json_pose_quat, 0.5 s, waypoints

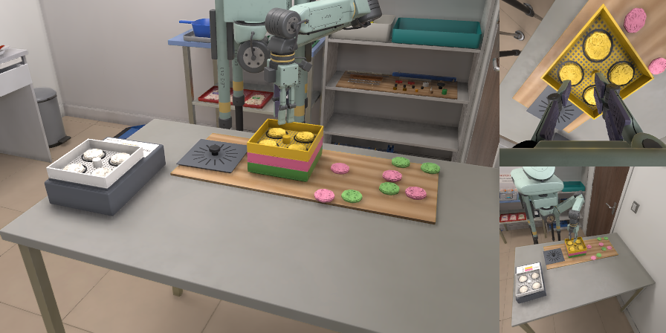R 527 122 151, 0 0 -100, 83 55 0, 40. Base. Camera 1719 247 656, -86 -16 -49, -17 99 -2
{"arm": {"position": [0.527, 0.122, 0.151], "rotation": [0.000, 0.472, 0.881, -0.001], "gripper": 0.040}, "base": [0.000, 0.000, 0.000]}

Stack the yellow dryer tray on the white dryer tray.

{"arm": {"position": [0.552, 0.139, 0.130], "rotation": [-0.001, 0.473, 0.881, 0.001], "gripper": 0.030}}
